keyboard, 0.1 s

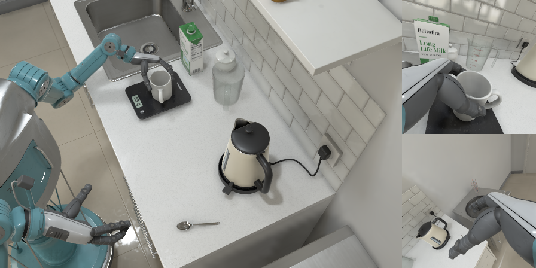R -201 839 358, 49 50 71, 73 20 -65, 96, tips 15 -12 123, 21 106 124, 4 106 125. L -146 1199 1010, 41 60 -69, -86 0 -51, 77, tips 15 -1 125, 21 -93 125, 3 -93 125. Camera 2197, 0 84 55, 100 0 0

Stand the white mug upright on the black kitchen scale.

L> z14 thumb 0 2 0 index 0 -1 0 middle 0 -1 0
